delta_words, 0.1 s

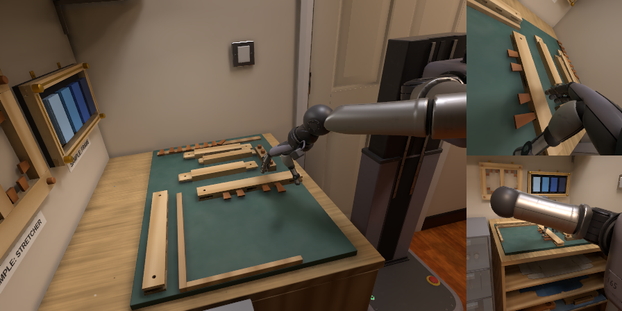R 96 389 601, -1 100 -2, -72 1 70, 81, tips 13 -18 99, 18 92 103, 3 93 104, -10 94 100. Base. Camera 449, -4 46 88, 100 8 0

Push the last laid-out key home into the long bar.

R away 6 tipaway 2 cw 24t500506503i500498501m500499500r500500500 B500500500
